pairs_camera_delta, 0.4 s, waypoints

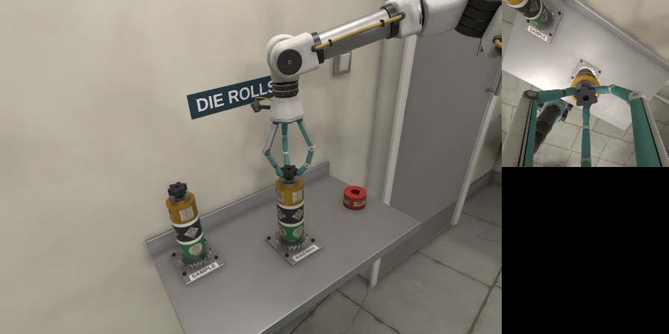R 101 9 766, 10 87 48, 84 -33 42, 40, tips 0 -26 198, 24 13 199, -21 14 199. Base. Camera 1444, -10 -87 -48

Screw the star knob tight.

position x=-1 y=-2 z=-1 rotation rx=+0.3 ry=+3.6 rz=+2.1 grip=-15 thumb thumb_x=+0 thumb_y=+30 thumb_z=-10 index index_x=-41 index_y=-22 index_z=-19 middle middle_x=+38 middle_y=-24 middle_z=-18 | base forward=+0 left=+0 turn_left=+0.0
